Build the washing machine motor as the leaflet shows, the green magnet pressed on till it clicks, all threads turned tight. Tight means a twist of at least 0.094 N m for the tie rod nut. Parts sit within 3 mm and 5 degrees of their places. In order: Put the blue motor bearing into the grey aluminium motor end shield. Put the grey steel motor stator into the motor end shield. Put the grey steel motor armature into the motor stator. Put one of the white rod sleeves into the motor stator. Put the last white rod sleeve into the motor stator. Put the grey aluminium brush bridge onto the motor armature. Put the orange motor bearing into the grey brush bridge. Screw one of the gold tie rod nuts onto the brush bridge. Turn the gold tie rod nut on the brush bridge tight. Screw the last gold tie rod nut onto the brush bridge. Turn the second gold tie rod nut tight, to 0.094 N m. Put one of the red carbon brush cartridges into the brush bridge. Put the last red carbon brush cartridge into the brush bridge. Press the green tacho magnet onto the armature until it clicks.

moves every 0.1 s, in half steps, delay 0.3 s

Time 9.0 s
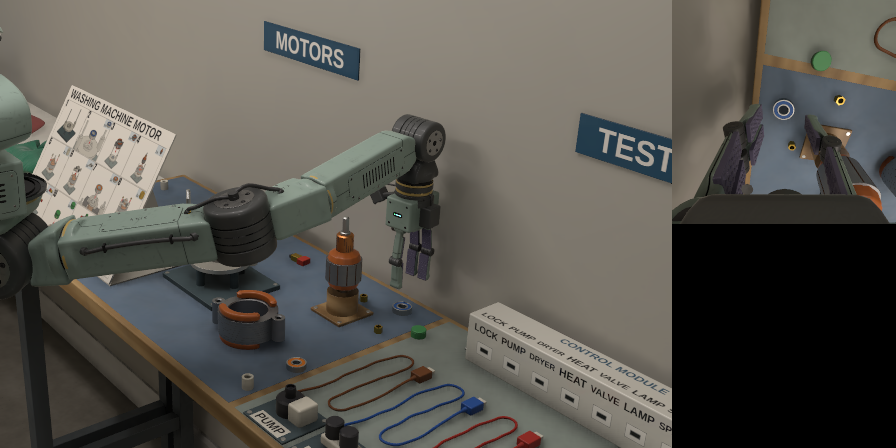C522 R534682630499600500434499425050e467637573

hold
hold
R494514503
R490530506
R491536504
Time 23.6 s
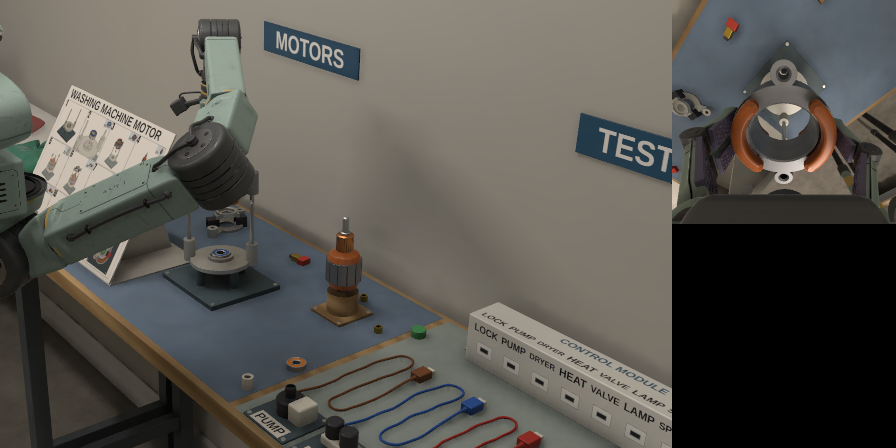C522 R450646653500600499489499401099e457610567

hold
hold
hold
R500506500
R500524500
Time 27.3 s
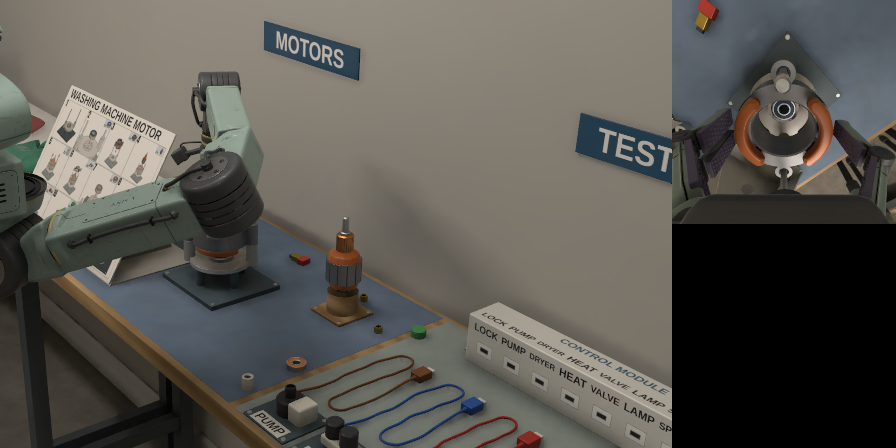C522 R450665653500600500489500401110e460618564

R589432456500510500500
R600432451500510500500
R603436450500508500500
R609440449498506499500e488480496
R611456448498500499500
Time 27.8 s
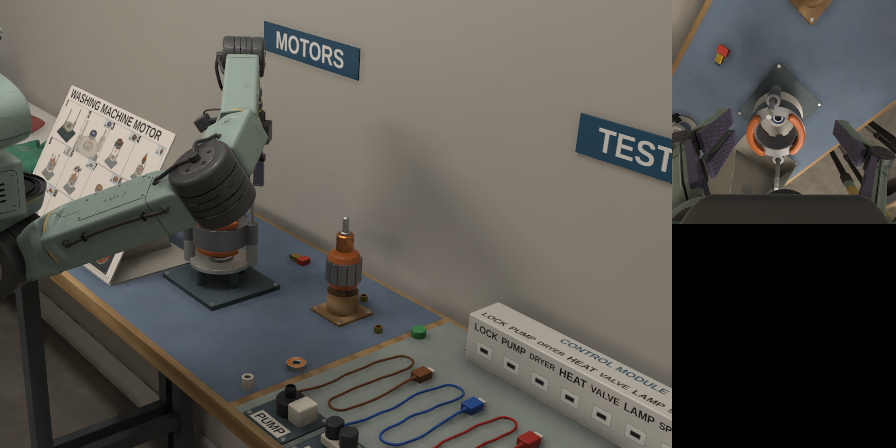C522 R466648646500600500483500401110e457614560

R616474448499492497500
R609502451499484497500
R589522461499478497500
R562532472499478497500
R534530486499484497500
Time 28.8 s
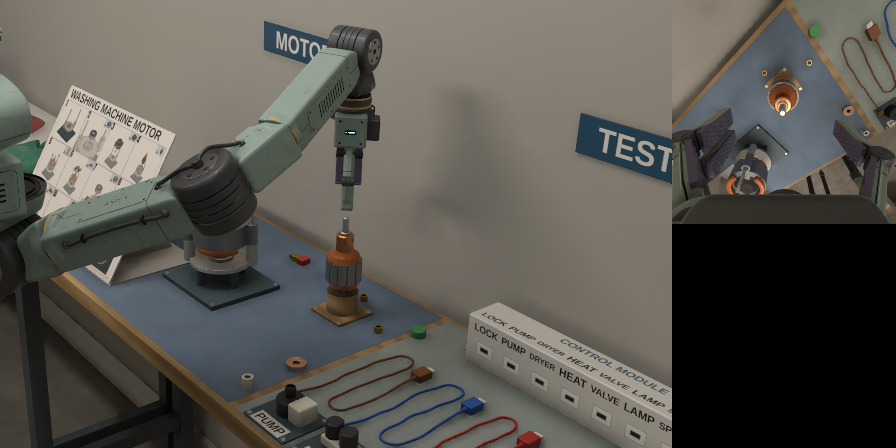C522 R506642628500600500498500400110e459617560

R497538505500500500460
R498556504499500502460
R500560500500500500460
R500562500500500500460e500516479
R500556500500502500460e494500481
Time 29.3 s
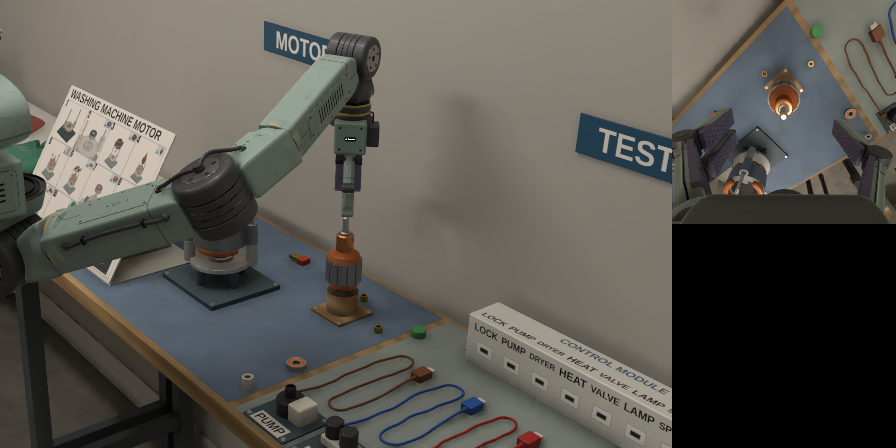C522 R506647628500600500498500400102e460620558

R498542499500502500465e496498486
R498528499
R501512498
R502504501
hold
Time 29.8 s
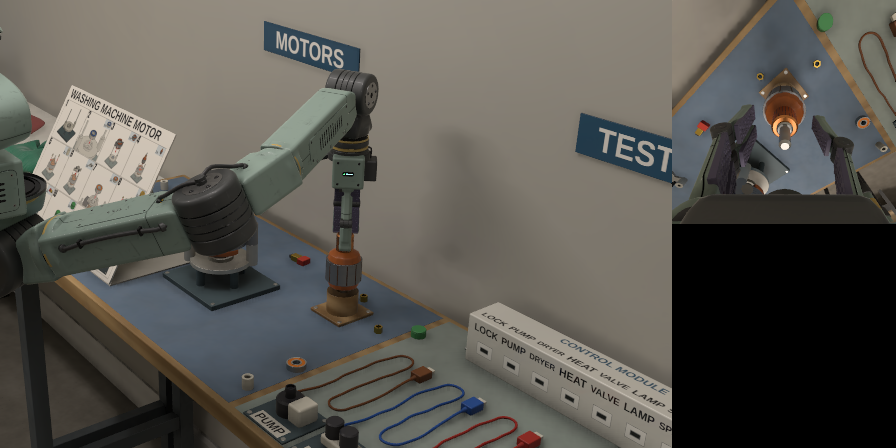C522 R506661628500600500497500400058e459623554

hold
R500500500500498500460
R498500499500500500460
R498500499500500500460
R500498500500500500460
R502498501500500500465
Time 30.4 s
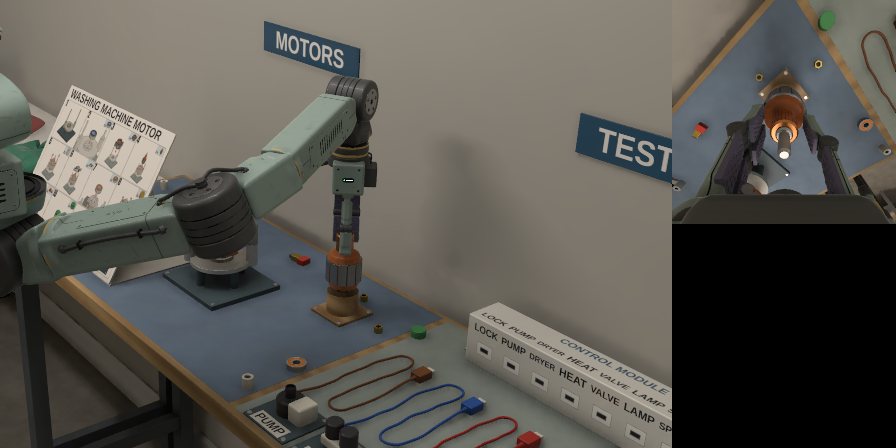C522 R506662628500600500498500400046e460623554

hold
R500500500
hold
R500496500
R500480500
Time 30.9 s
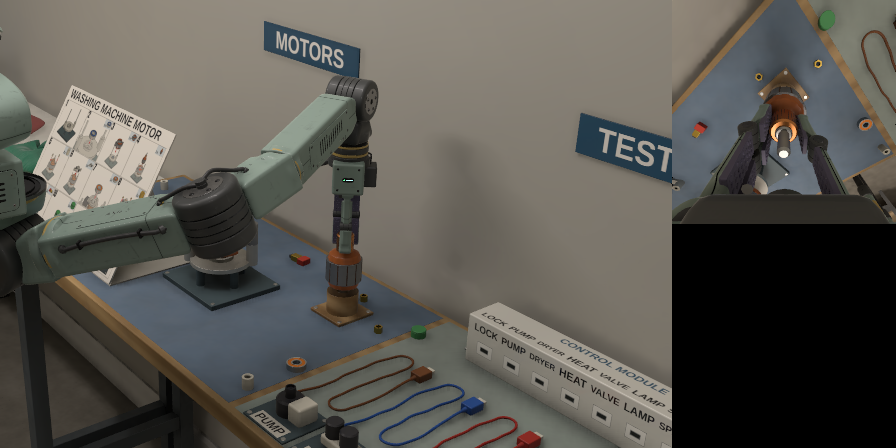C522 R506662628500600500498500400029e460623554

R500460500
R499436502
R497418501
R491418500
R478420502
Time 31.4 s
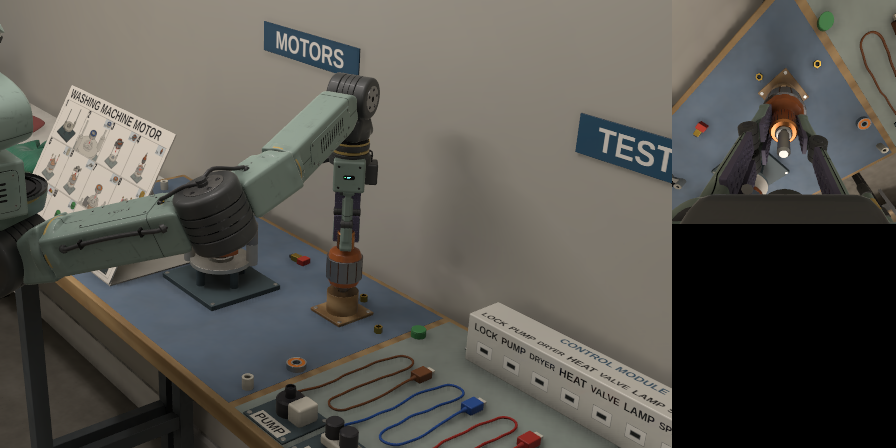C522 R506658628500600500498500400029e459620556

R452420509500502500500
R428416516500504500500
R409414518
R404418519501502498500
R400432531
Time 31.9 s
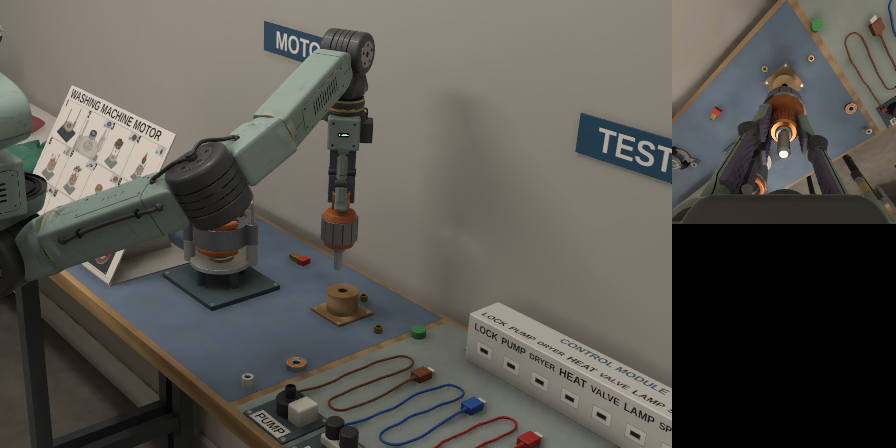C522 R502641629500600500497500400029e457613558

R395452544
R395474558e485470524
R394486564499498502500e488472532
R403496564e496482537
R411502562502496501500e506496540
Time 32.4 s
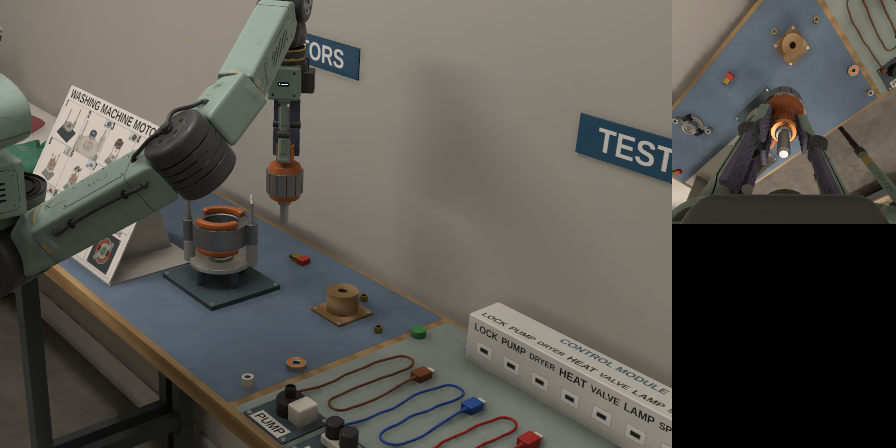C522 R477624636501600500495500400029e451602559

R435514545e518514534
R458524528500498500500e524530527
R479540514e524534510
R494548503e518530496
R500546500e513524489
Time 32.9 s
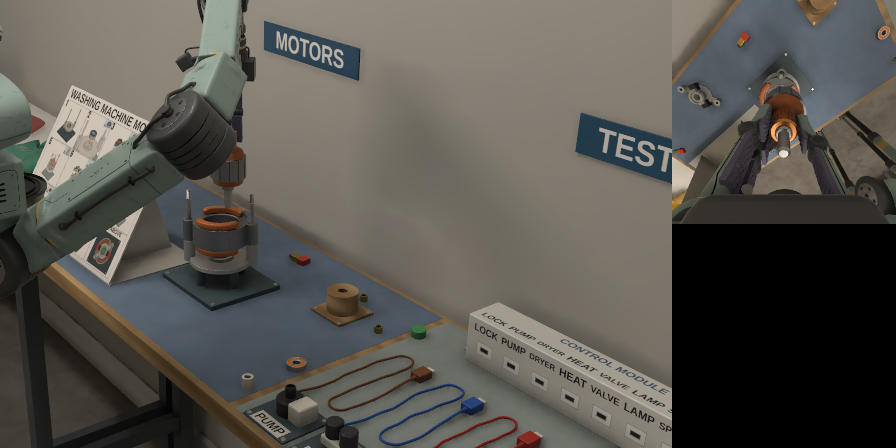C522 R452626652500600500498500400029e452602569

R501532498e507516490
R500512500e503506495
Re501500498
R498492499
hold
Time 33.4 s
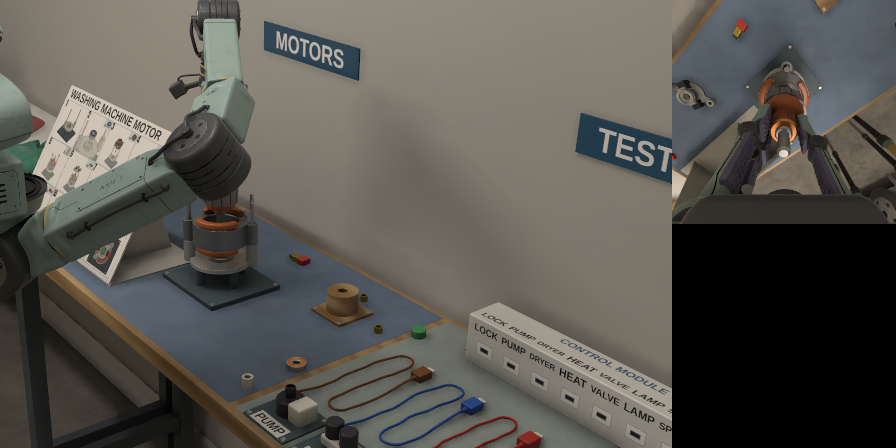C522 R450639653500600500498500400029e456608568

R498494499
R498504499
R498518499
R499524497501500498500
R499522497
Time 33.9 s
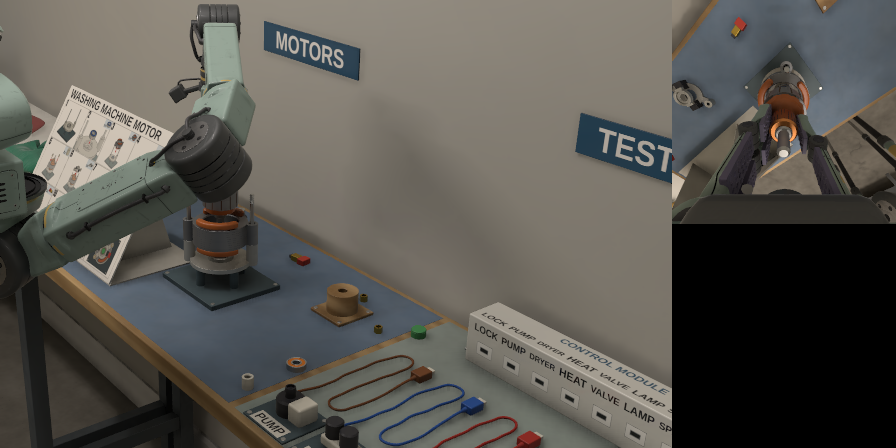C522 R450639653500600500498500400029e456608568

R496516498
R498510499
R498504499
R500502500
R498498499
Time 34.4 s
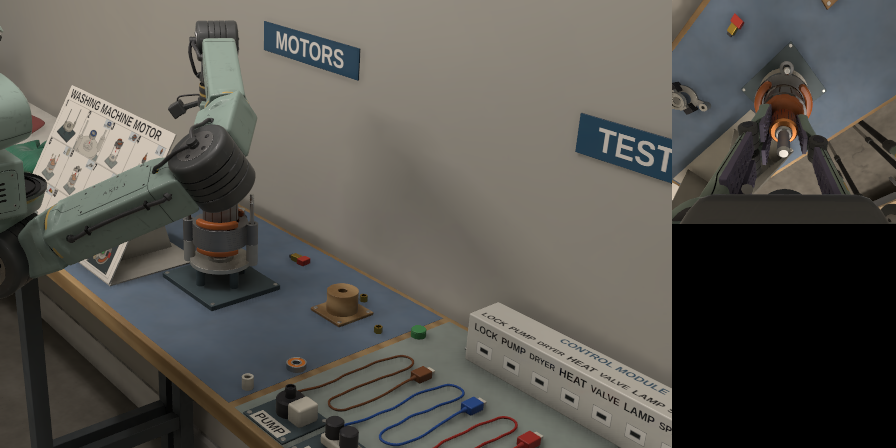C522 R450647653501600500498500400029e458611566

hold
hold
hold
hold
hold
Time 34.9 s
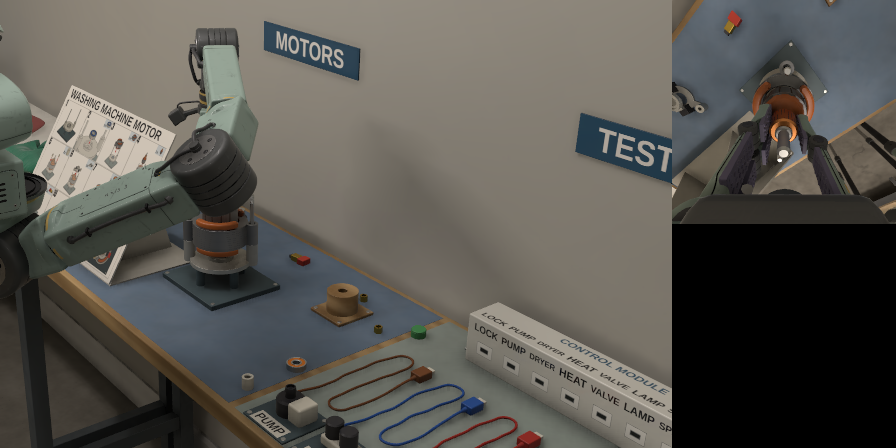C522 R450649653501600500498500400029e458612566

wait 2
R498504499
R498516499
R499526497e503508495
R501524498e503508495
R500518500e503508495
R498508499e501504498
hold
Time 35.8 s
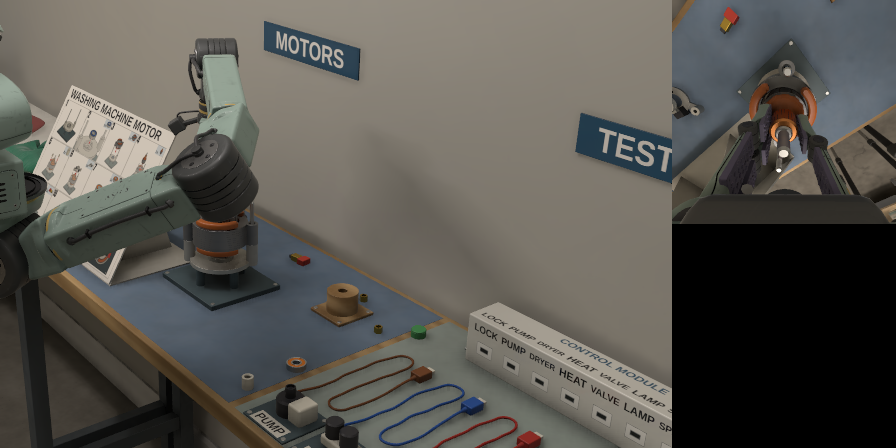C522 R450654653501600500498500400029e458614565

R498494499
hold
hold
R500502500500500500510
hold
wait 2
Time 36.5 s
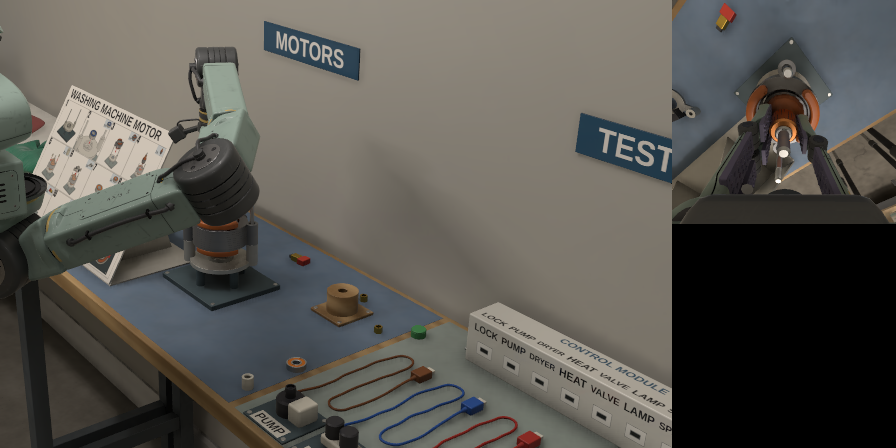C522 R450657653501600500498500400029e459615565

hold
hold
hold
hold
hold
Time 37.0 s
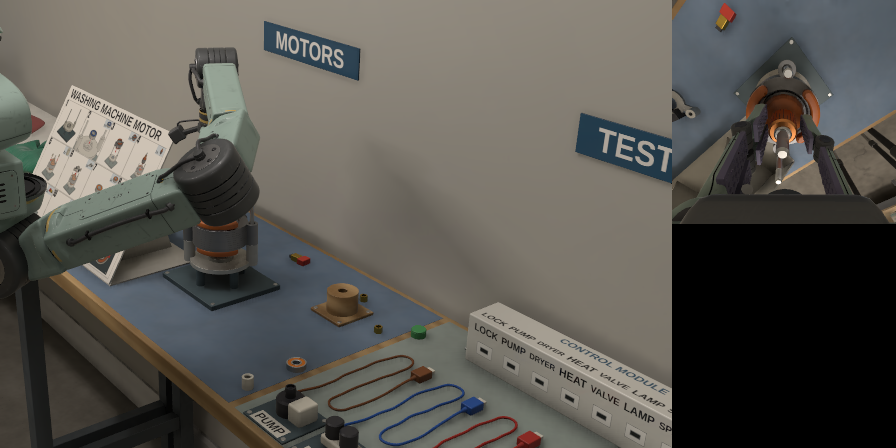C522 R450657653501600500498500400039e459615565

R500480500
R503460499500504500500
R517446498500518500500
R535444494500536500500
R560454477500550500500
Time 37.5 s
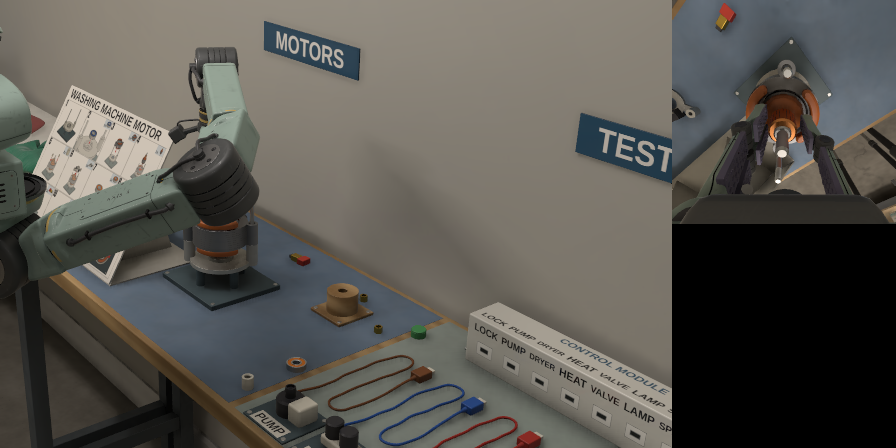C522 R450655653501600500498500400039e458613565

R573468455499554502500
R569492426500544500500e479494437
R551514403500530500500e476510413
R532532388500516500500e473526397
R519542383500508500500
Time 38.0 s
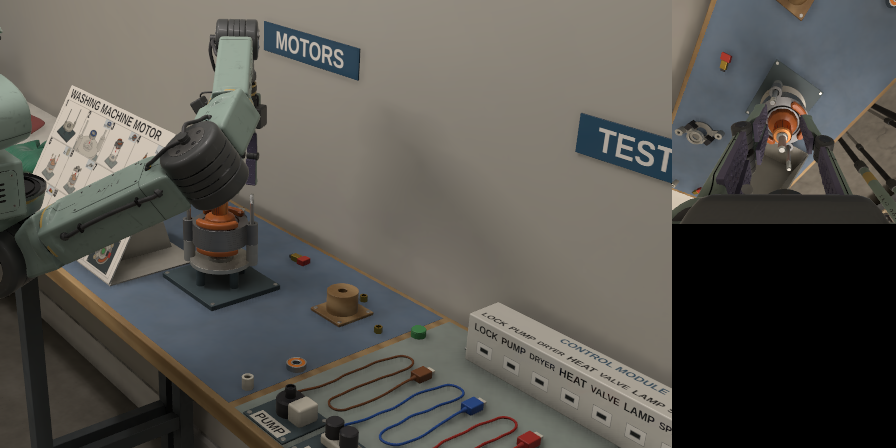C522 R463643646500600500462500408039e454608558

R507548384498500499500
R501552383498496499500
R499554386499494502500
R497556385499494502500e428530405
R497556385499492502500e418522411
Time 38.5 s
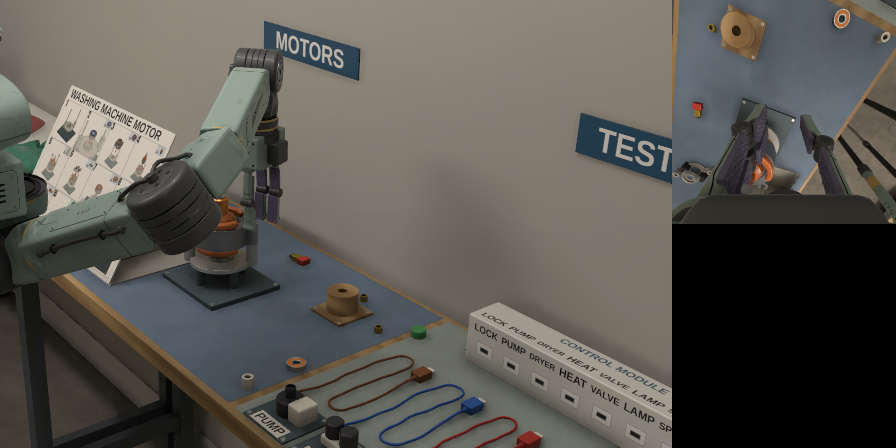C522 R470653617501600500452501412039e445619530

R497558385499492502500e411518419
R500558389500492500500e410520430
R499560391498494499500e416534437
R497556399498494499500e428546448
R499552416499494502500e442546460
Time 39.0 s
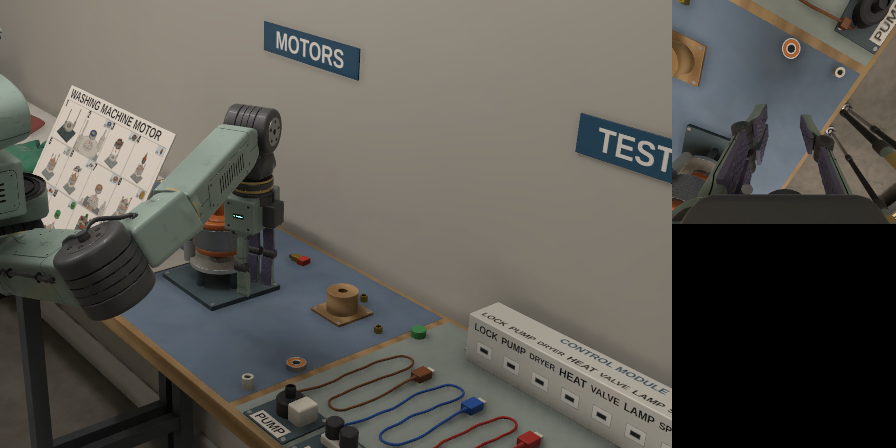C522 R469668587500600501458500409039e424626507

R500542444499494502500
R501530464
R499514484498498499500
hold
hold
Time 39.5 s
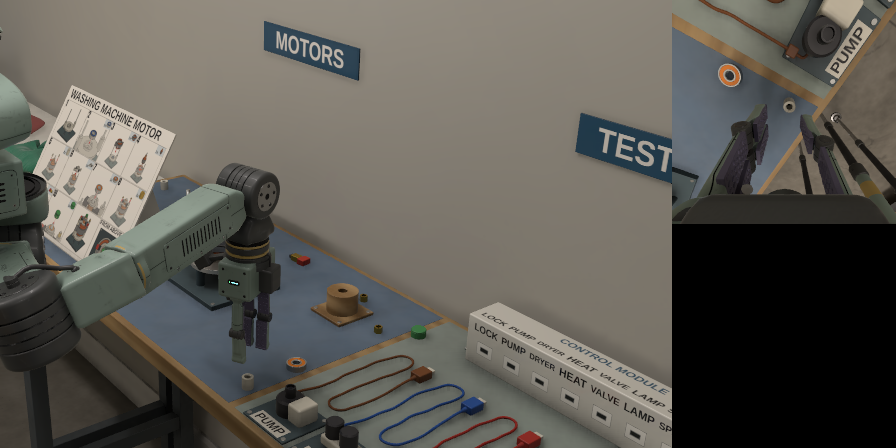C522 R469681566500600501463501407039e411637498

R501500503
hold
hold
hold
R502502501
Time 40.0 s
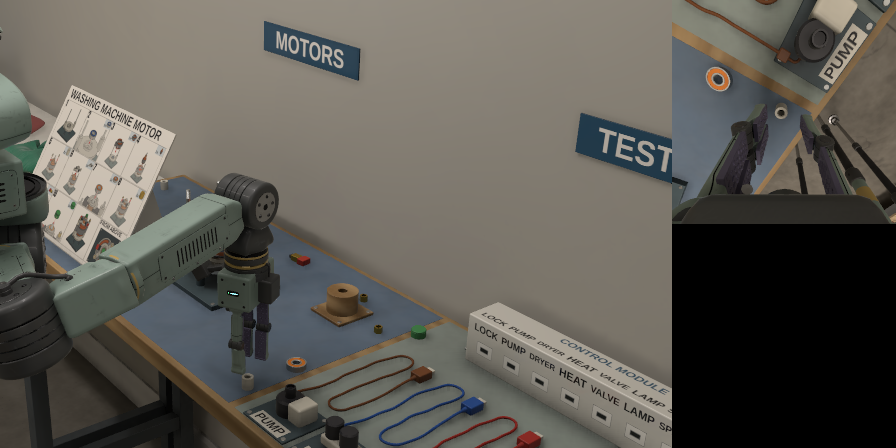C522 R469683564500600500464500407039e410637497

hold
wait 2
R499516502500500500493
R500534504
R501538503
R501528503
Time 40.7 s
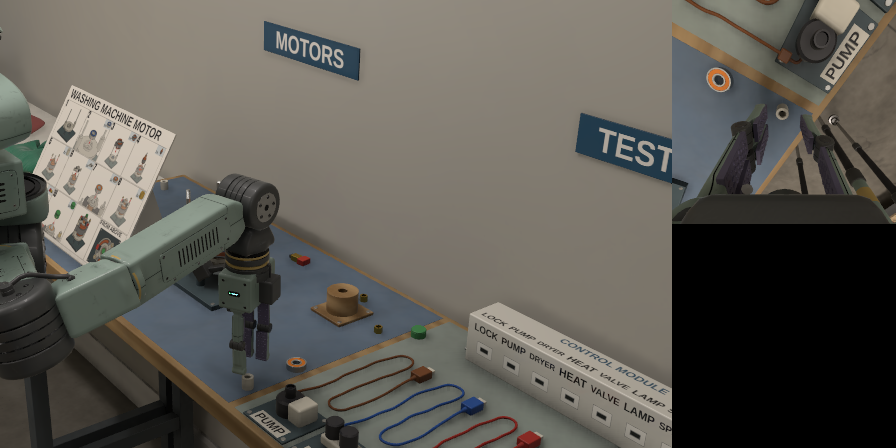C522 R470683564500600500464500407039e411638497

R500516500
hold
hold
hold
R500498500500500500468
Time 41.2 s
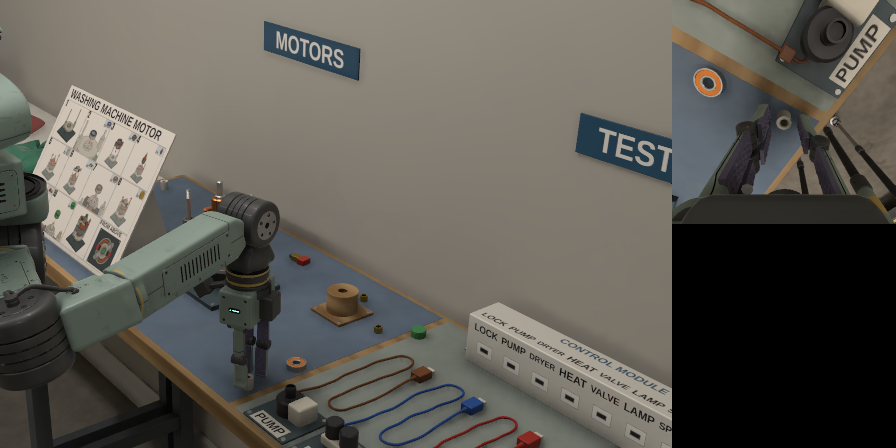C522 R470690565500600500464500407032e411641497

hold
R500500500
hold
hold
hold
hold
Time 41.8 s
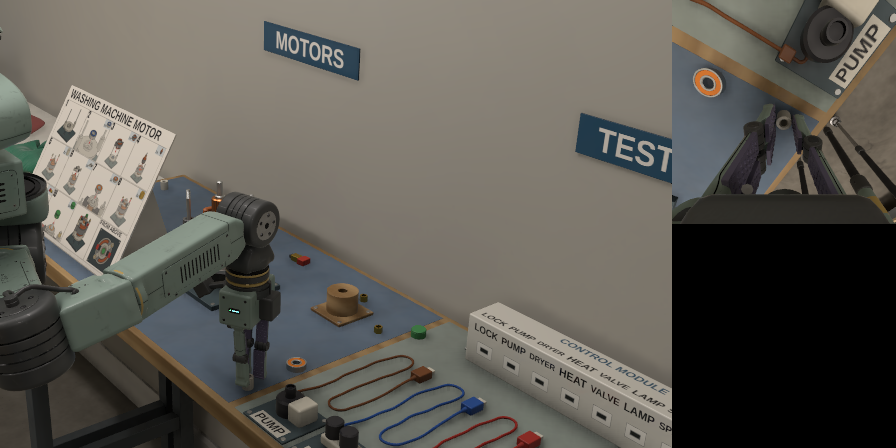C522 R470690565500600500464500407016e411641497

hold
R499490502
R498472504
R494450520
R490434545
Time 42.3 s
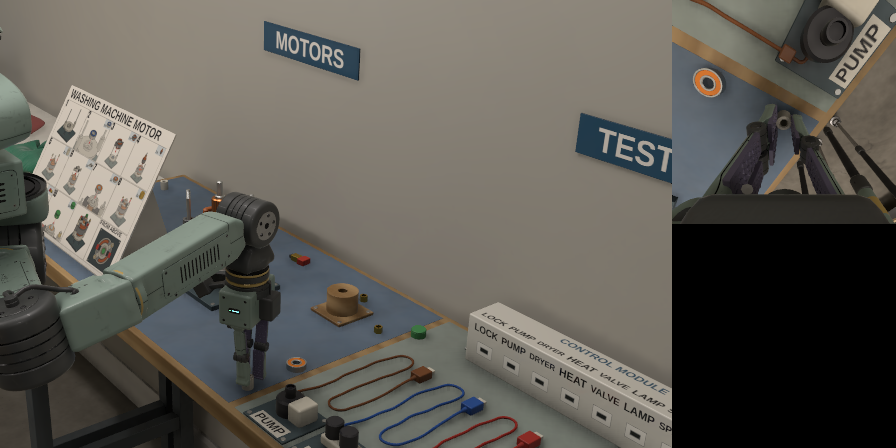C522 R470690565500600500464500407015e411640497

R484422569
R479416582
R476412589
R477412590502502501500
R479416591e545430560
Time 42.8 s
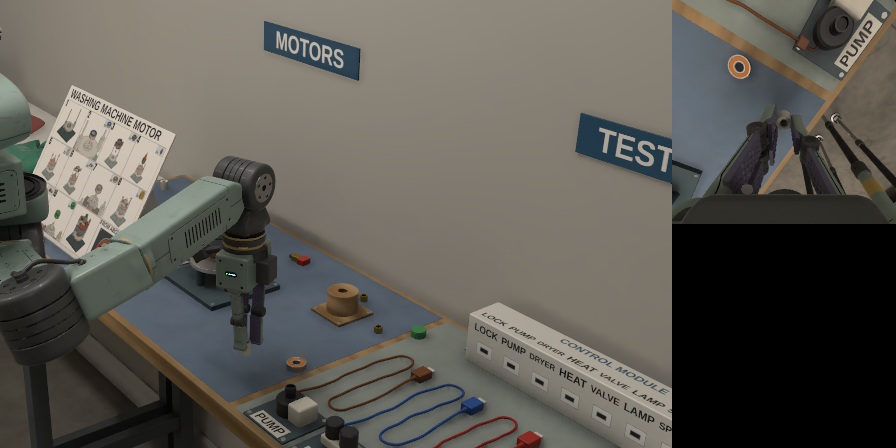C522 R467674576500600500464500407015e419629503

R479422595e557446568
R484428603e581476579
R493440612e593490594
R502454616e577476602
R508464622500500500500e557460607
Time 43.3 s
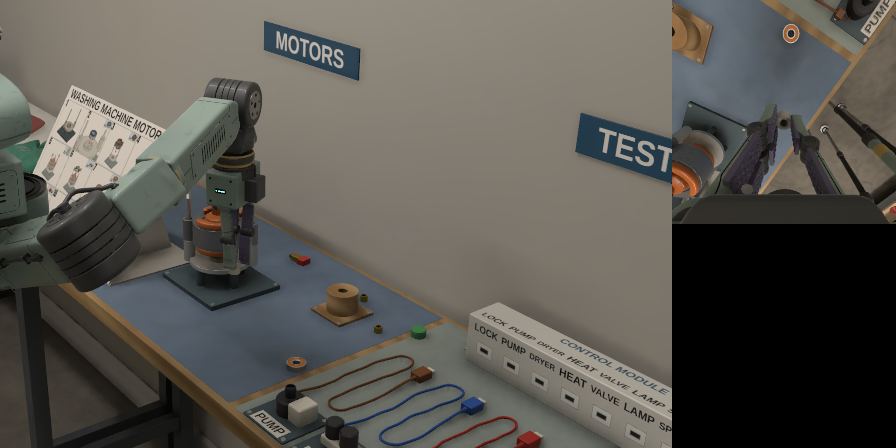C522 R461654597500600500463500407015e429615516

R512472622e544458609
R517480622e548480614
R517488613e550504610
R516496601503498499500
R513506575
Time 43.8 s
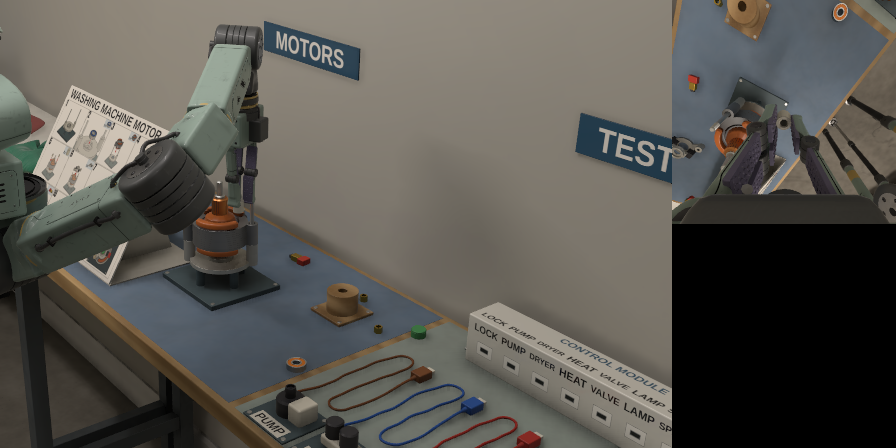C522 R461641631499600499463499407015e450606549

R510516546
R508518520501500498500
hold
R502502501
hold
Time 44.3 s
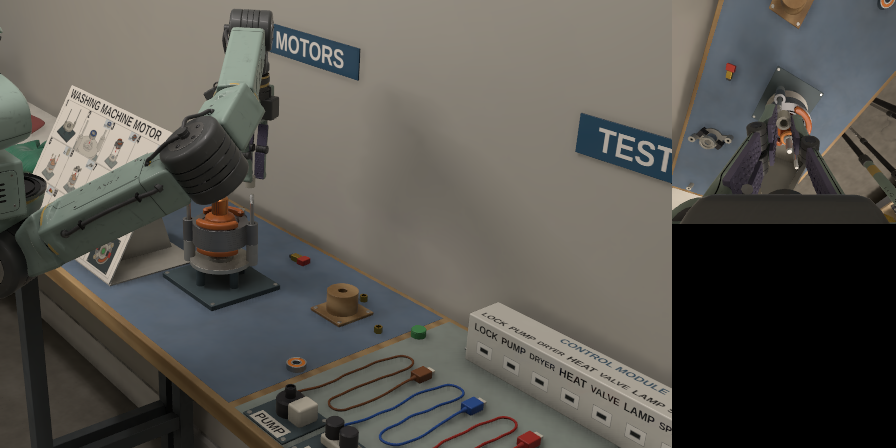C522 R464642651500600500464500407015e455608566

hold
R500512500
R500520500
R500524500
R500520500
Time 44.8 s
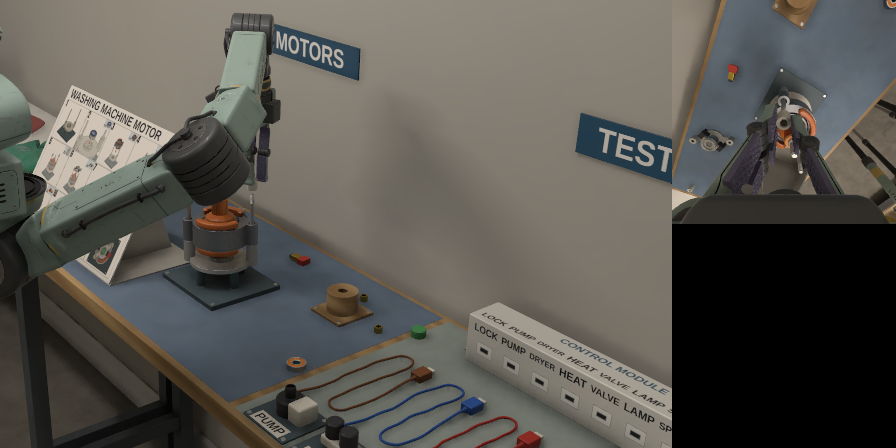C522 R464643652500600500464500407015e456608566

hold
hold
hold
R500518500
R500538500
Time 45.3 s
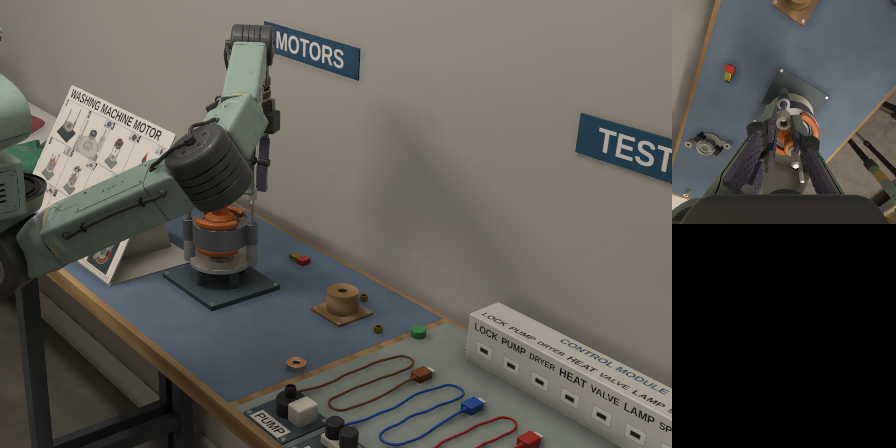C522 R464647652500600500464500407015e457610565

R501550498
R500548500
R500540500
R500526500
R500512500
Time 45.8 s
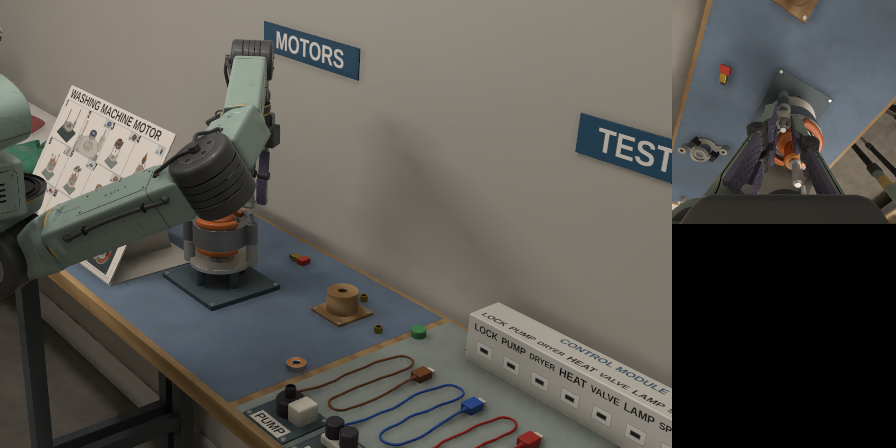C522 R464656652500600500464500407015e458614563

hold
hold
R500506500500500500510
hold
hold
hold
